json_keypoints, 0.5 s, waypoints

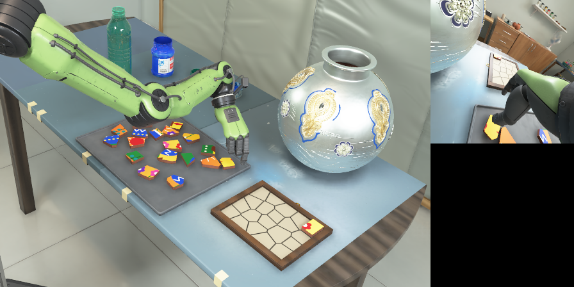R 382 -599 67, -1 -10 -100, -84 -53 6, 33, tips 15 14 125, 15 79 125, 6 43 74, -10 40 66. Base. Camera -797 -689 932, 81 11 -58, 18 -98 8
{"arm": {"points": [383.2, -587.0, 186.1, 404.6, -585.0, 65.1, 360.3, -613.0, 68.2], "thumb": [14.9, 13.8, 124.5], "index": [14.7, 79.5, 125.5], "middle": [6.3, 43.3, 74.0], "ring": [-9.9, 40.0, 66.0]}, "base": [0.0, 0.0, 0.000]}

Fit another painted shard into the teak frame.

{"arm": {"points": [381.9, -588.9, 185.9, 403.6, -586.7, 64.9, 359.0, -614.9, 68.0], "thumb": [14.9, 13.4, 124.5], "index": [14.7, 79.6, 125.5], "middle": [6.3, 43.6, 73.6]}, "base": [0.0, 0.0, 0.022]}
